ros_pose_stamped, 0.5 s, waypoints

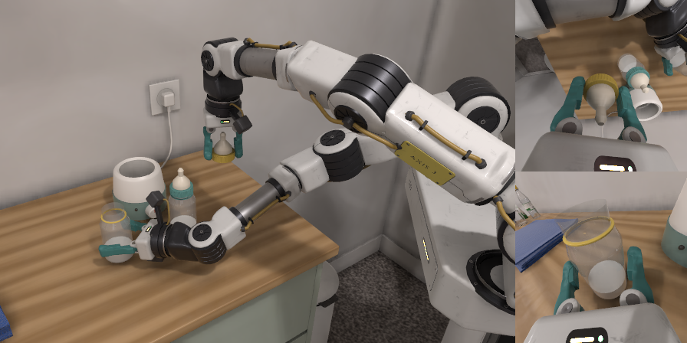R 728 32 927, 98 -9 -17, -9 -100 0, 72. L 540 -99 1075, 0 0 -100, 93 36 0, 45. Camera 367 695 1531, 11 -84 -53, -99 -15 4
right_pose: {position: {x: 0.7275, y: 0.0321, z: 0.9272}, orientation: {x: 0.763, y: -0.033, z: 0.645, w: 0.031}}
right_gripper: {position: 0.0717}
left_pose: {position: {x: 0.5400, y: -0.0992, z: 1.0754}, orientation: {x: -0.564, y: -0.826, z: 0.000, w: 0.002}}
left_gripper: {position: 0.0454}

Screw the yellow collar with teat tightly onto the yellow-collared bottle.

right_pose: {position: {x: 0.7342, y: 0.0321, z: 0.9251}, orientation: {x: 0.762, y: -0.033, z: 0.646, w: 0.029}}
right_gripper: {position: 0.0720}
left_pose: {position: {x: 0.5396, y: -0.0997, z: 1.0752}, orientation: {x: -0.566, y: -0.824, z: 0.000, w: 0.001}}
left_gripper: {position: 0.0357}
